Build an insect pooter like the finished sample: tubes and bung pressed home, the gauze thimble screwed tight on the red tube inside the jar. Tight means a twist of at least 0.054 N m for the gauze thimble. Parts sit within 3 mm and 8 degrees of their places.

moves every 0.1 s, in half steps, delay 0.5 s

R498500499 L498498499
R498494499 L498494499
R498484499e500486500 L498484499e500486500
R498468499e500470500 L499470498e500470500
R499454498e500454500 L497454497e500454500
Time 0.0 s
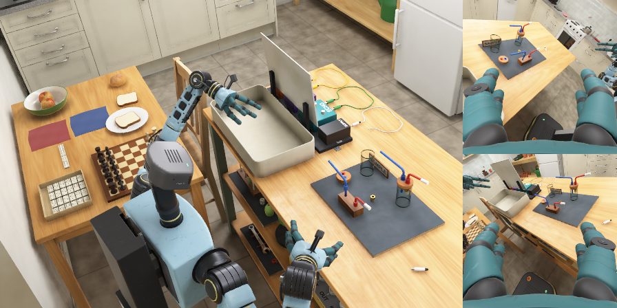C539 R519768476524540589587532462112t519434631i519566631m481566631r481434631e487817405 L479766623574539445462457418112t519566631i519434631m481434631r481566631e393799624

R497440497e504442499 L497440497e504444501
R497434497e505436497 L496434499e506440502
R498438499e502440499 L498438499e506442502
R498442499e502442499 L498440499e504444501
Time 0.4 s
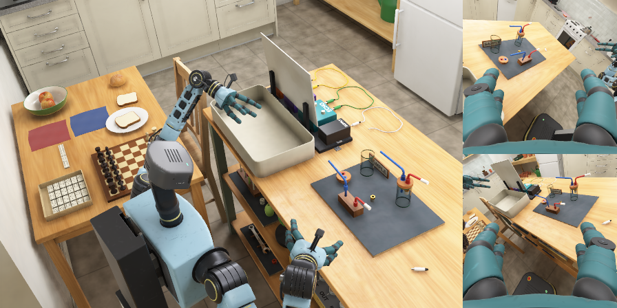C539 R519765476524540589587532462112t519434631i519566631m481566631r481434631e487815405 L480763623574539445462457418112t519566631i519434631m481434631r481566631e393797624

R498448499e500448500 L498446499e502448501
R498450499e500450500 L498450499e500450500
R498450499e498452501 L498452499e500452500
R498448499e500448500 L498448499e500448500
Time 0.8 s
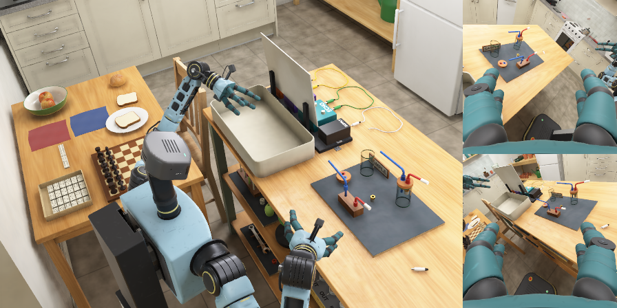C539 R519756476524540589587532462112t519434631i519566631m481566631r481434631e488804405 L479754623574539445462457418112t519566631i519434631m481434631r481566631e394787624

R496448499e500450500 L499448498e500448500
R496448499e500450500 L499448498e500448500
R498454499e496454501 L499454498e498452499
R499466498e491464502 L496464499e494460498
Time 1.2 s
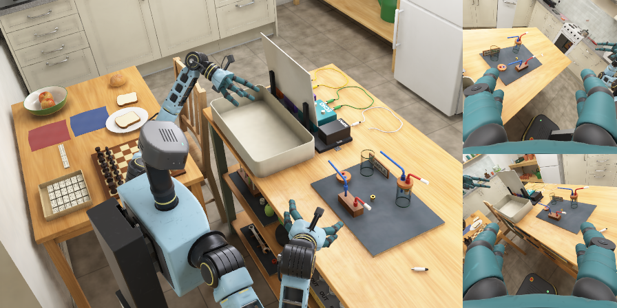C539 R519746476524540589587532462112t519434631i519566631m481566631r481434631e488796405 L479744623574539445462457418112t519566631i519434631m481434631r481566631e394778624

hold
hold
R498496499
hold
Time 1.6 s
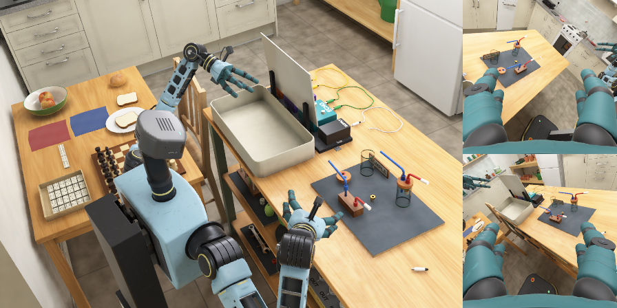C539 R519738476524540589587532462112t519434631i519566631m481566631r481434631e488787405 L480736623574539445462457418112t519566631i519434631m481434631r481566631e394770624

hold
hold
hold
B501500497
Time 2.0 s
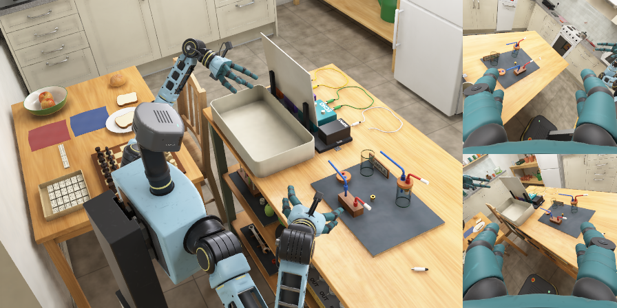C539 R519736476524540589587532462112t519434631i519566631m481566631r481434631e487785405 L479734623574539445462457418112t519566631i519434631m481434631r481566631e393767624

B504501488
B508501476
L502500501 B512502464
B516502454
B520503444
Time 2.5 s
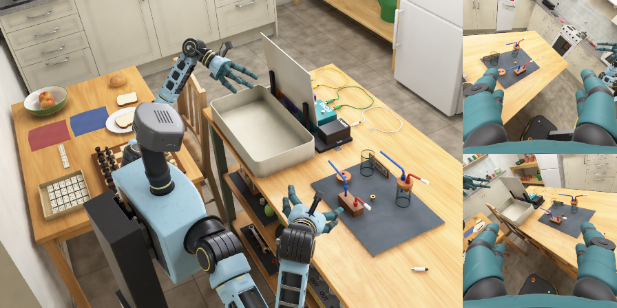C539 R519736476524540589587532462112t519434631i519566631m481566631r481434631e487785405 L479734623574539445462457418112t519566631i519434631m481434631r481566631e393767624

B522503436
B524503430
B525502426
B526502424
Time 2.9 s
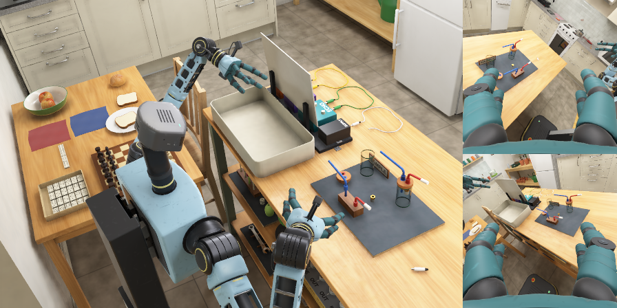C539 R520736469531540586583532455112t519434631i519566631m481566631r481434631e481784401 L492734619569539439455457422112t519566631i519434631m481434631r481566631e410767629

B526503424
B526503425
B525503428
B523503434
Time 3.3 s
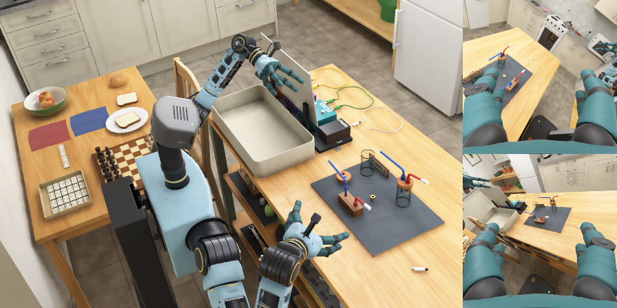C539 R519736453550540577571532437112t519434631i519566631m481566631r481434631e467785395 L527734605553539425438457434112t519566631i519434631m481434631r481566631e445767632

B520502441
B517502450
B513502460
B510502471
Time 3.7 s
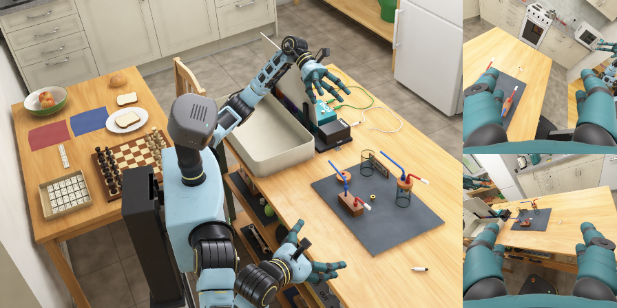C539 R515736436566540564555532423112t519434631i519566631m481566631r481434631e451785392 L557734582535539415425457450112t519566631i519434631m481434631r481566631e484767628

B506501483
hold
hold
hold
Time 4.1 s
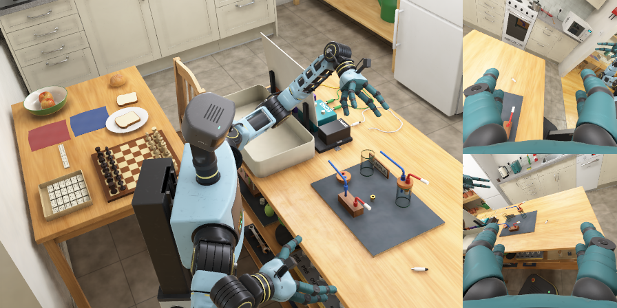C539 R510736425575540553542532415112t519434631i519566631m481566631r481434631e440785392 L574734563521539410418457462112t519566631i519434631m481434631r481566631e509767620

hold
hold
L498510501502500499500t500498500i500503500m500503500r500497500
L495522505506500500500t500488500i500512500m500512500r500488500
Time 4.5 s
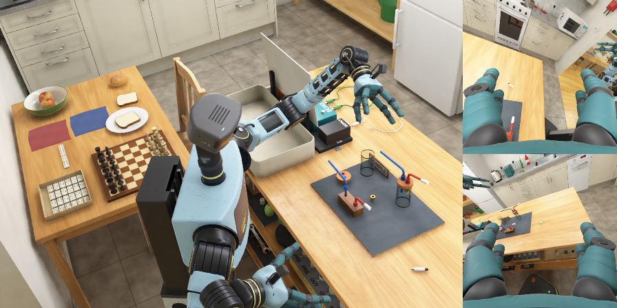C539 R509736423577540550540532414112t519434631i519566631m481566631r481434631e438785392 L577734559518539410417457465112t519566631i519434631m481434631r481566631e514767618

L488544507513500498500t500488500i500512500m500512500r500488500
L485566510520498497500t500489500i500511500m500511500r500489500
L482584513526500497500t500489500i500511500m500511500r500489500
L481596517530500496500t500489500i500511500m500511500r500489500
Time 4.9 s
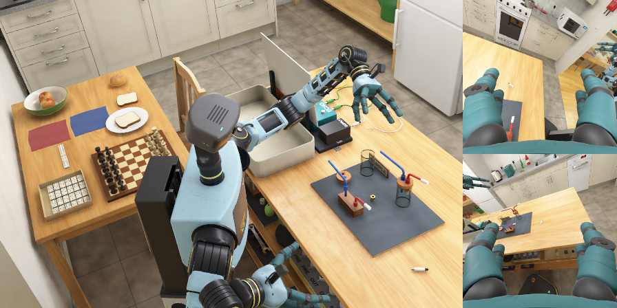C539 R509736423577540550540532414112t519434631i519566631m481566631r481434631e438785392 L577734559518539410417457464112t519566631i519434631m481434631r481566631e513767618

L479600517535502495500t500489500i500511500m500511500r500489500
L479602517537502496500t500489500i500511500m500511500r500489500
L476602518538504496500t500489500i500511500m500511500r500489500
L476602518540506497500t500489500i500511500m500511500r500489500
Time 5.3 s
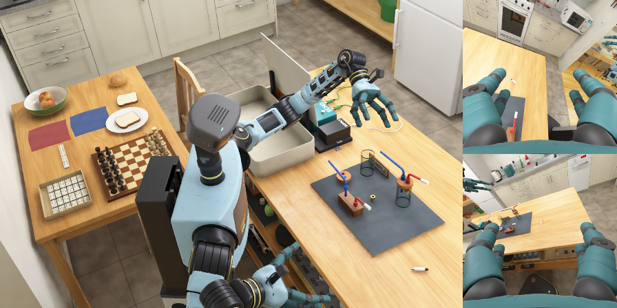C539 R509736423577540550540532414112t519434631i519566631m481566631r481434631e438785392 L575745561520547414417462460088t519552631i519448631m481448631r481552631e509769622

L477600516540508497500t500488500i500511500m500511500r500489500
L479600517540510497500t500488500i500512500m500512500r500488500
L479602517540512499500t500494500i500512500m500512500r500488500
L479602515540516499500t500495500i500506500m500506500r500494500
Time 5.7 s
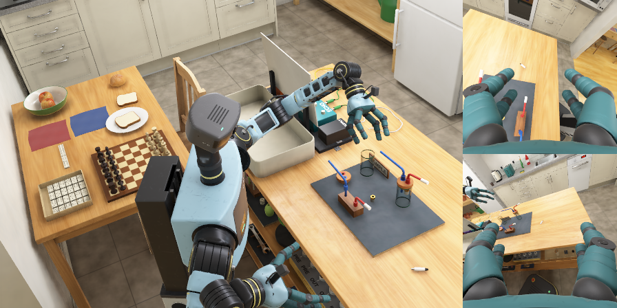C539 R509736423577540550540532414112t519434631i519566631m481566631r481434631e438785392 L573760564521561424415472455064t519539631i519459631m481459631r481541631e501770626

L482604513540518499500t500498499i500502499m500502499r500498499
L482604512539518501500t500492498i500508497m500508497r500492497
L483604508539520501500t500499500i500502500m500502500r500498500
L487602502537522502500
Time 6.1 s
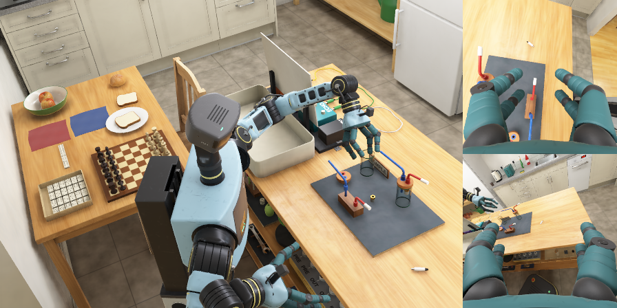C539 R509736423577540550540532414112t519434631i519566631m481566631r481434631e438784392 L569778567519577439413485453038t519525632i519471632m481471632r481529632e496770629

L490598497532520503500
L494590492526518503500
L496570491518512503500
L498550491510508501500
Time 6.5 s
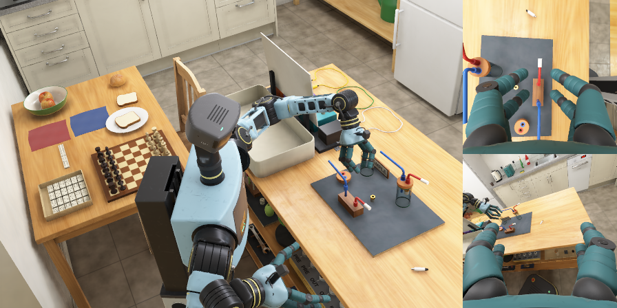C539 R509736423577540550540532414112t519434631i519566631m481566631r481434631e438784392 L566798570513590459408496461023t519519630i519479630m481479630r481521630e496771629

L499526496
L498512499
hold
hold
